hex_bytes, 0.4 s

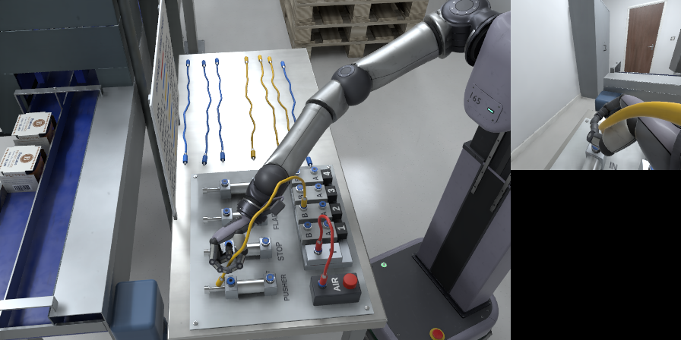R -57 805 481, 6 62 -78, -99 -4 -11, 0, tips 12 36 91, 16 42 92, 6 38 53, -9 36 46. Base. Camera 893, -1 73 69, 100 1 0

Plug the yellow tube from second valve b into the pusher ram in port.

8008027F87FF8107FAFFF800800800800800800800800800800800800800800800
